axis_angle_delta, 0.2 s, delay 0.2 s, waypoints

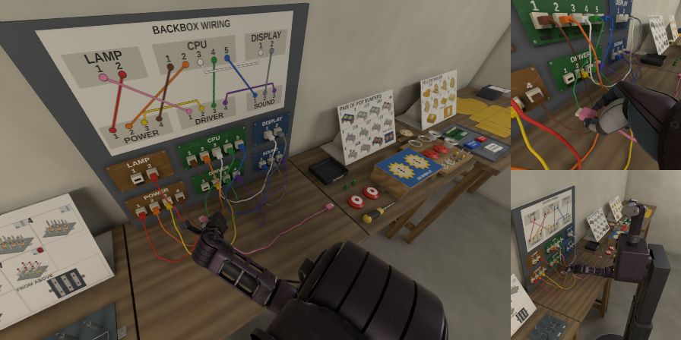R 490 -239 974, 69 8 -72, 12 -99 0, 7, tips 16 26 104, 13 53 105, 6 38 52, -8 36 47, -18 35 43. Base. Head -47 43. Camera 106 -63 1578, 49 -54 -68, -74 -68 0

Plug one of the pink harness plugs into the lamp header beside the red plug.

position: 1.9 -2.5 0.2; rotation: -0.07 0.08 -0.99 9.1; gripper: 0.0; thumb: 0.0 1.5 -0.5; index: 0.3 -1.5 -0.5; middle: 0.0 0.0 0.0; ring: 0.0 0.0 0.0; little: 0.0 0.0 0.0
base: 0.0 0.0 0.0
head: -0.2 0.0
